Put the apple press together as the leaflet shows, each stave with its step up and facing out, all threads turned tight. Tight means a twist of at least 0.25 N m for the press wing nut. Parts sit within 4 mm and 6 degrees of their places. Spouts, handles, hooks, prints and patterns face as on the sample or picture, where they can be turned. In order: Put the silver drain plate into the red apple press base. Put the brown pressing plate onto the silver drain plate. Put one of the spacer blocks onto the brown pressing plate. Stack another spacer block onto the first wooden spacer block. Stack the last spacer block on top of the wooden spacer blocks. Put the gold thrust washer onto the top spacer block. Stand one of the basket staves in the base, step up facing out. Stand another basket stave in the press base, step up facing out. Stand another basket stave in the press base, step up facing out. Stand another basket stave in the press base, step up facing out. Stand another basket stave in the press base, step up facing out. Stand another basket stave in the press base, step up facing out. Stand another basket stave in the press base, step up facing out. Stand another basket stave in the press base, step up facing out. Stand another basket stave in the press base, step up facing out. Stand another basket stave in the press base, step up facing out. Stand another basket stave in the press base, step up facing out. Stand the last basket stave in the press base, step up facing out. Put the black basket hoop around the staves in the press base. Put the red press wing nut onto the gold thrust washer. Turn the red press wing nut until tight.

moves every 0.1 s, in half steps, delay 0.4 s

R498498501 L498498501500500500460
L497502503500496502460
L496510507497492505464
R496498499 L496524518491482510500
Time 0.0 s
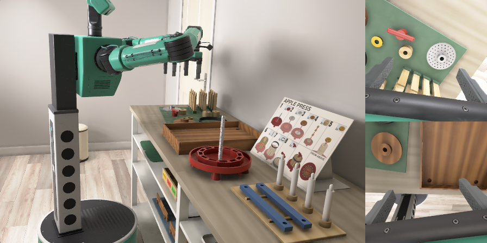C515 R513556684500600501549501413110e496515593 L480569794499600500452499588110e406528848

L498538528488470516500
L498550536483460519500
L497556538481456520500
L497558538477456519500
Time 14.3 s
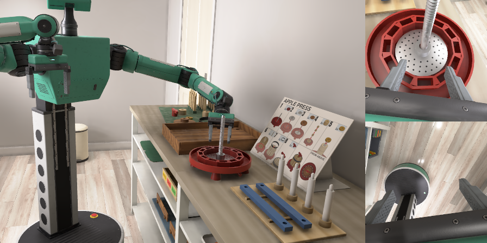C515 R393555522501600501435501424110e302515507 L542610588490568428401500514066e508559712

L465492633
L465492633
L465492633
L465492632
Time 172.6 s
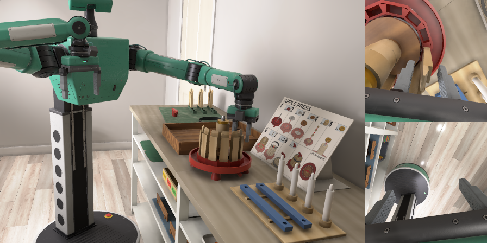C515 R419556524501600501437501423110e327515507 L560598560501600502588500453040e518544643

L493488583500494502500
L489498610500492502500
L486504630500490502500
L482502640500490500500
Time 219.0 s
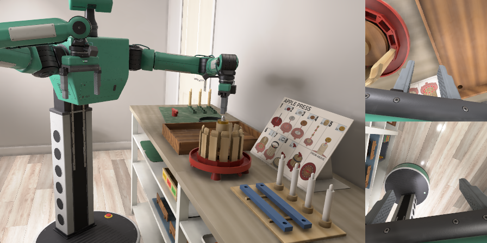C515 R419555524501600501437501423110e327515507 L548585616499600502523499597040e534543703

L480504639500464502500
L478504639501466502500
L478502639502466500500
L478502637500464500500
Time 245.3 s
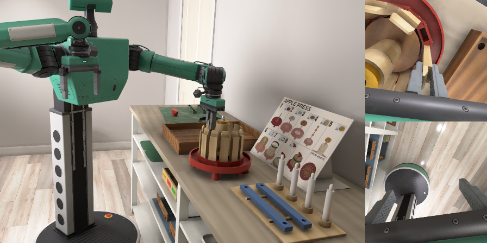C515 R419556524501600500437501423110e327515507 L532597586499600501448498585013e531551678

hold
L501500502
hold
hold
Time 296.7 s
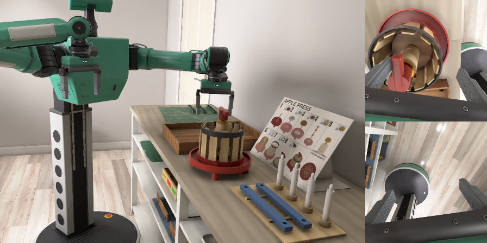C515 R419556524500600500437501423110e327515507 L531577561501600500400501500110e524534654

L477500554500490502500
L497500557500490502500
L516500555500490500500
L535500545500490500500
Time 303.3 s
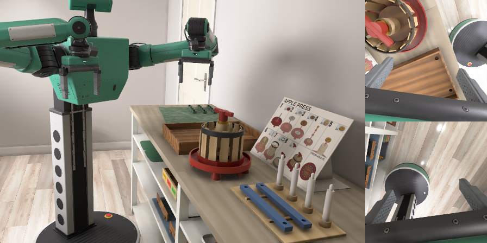C515 R419556524501600500437501423110e327515507 L514551585501600500405501531109e530516675

hold
hold
hold
hold
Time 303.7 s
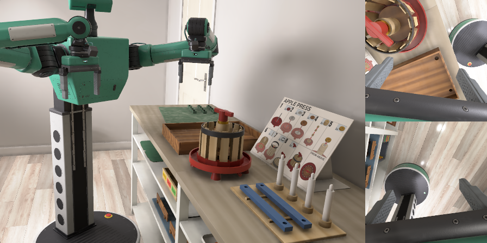C515 R419556524501600500437501423110e327515507 L514551585501600500405501531109e530516675

done
